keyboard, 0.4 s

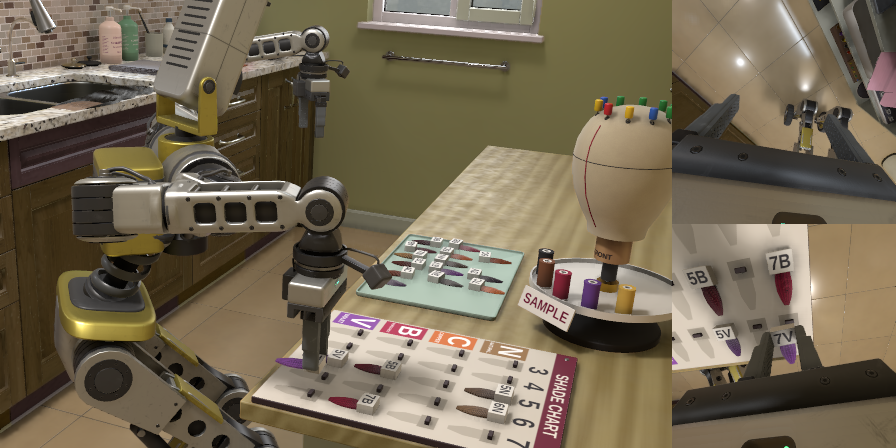R -2 501 985, 0 100 1, -28 1 -96, 29. L -40 388 1954, 0 100 0, 35 0 -94, 110. Base. Camera 568, 2 31 95, 100 -5 0

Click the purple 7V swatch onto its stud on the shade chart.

R> a3 s7 e3 x29
